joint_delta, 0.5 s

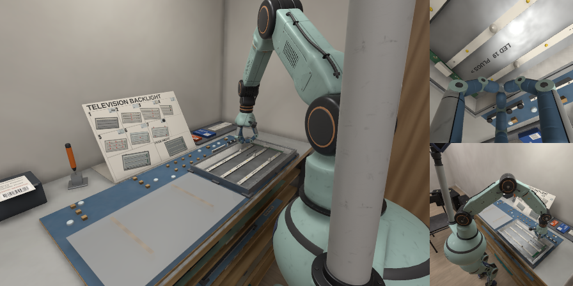R joints 39 43 89 7 42 -69, 417 -356 49, 0 0 -100, 91 42 0, 11, tips 0 -13 132, 12 7 132, -12 6 132. Torso joints 287. Base. Camera -83 498 440, 58 -73 -37, -78 -62 1

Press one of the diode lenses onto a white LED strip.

R518513494499494482489t500506496i492496495m507496495 B500500500
